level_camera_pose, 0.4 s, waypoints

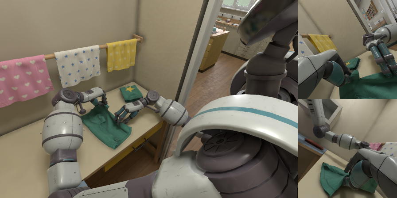R -90 672 610, -53 76 -37, -63 -65 -43, 15, tips 21 39 153, 29 75 155, 6 75 155. L -209 608 700, 26 88 39, -49 47 -73, 0, tips 21 -48 154, 31 -64 155, 7 -62 154. Base. Camera 1526, 7 61 79, 99 -12 0
R478668403447576463437435457015t500500500i500500500m500500500 L448652425526588539451547427000t500500500i500500500m500500500 B500500500

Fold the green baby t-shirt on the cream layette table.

R478669403447576463437435457000t500508500i500491500m500490500 Lt506459480i497529486m500511494
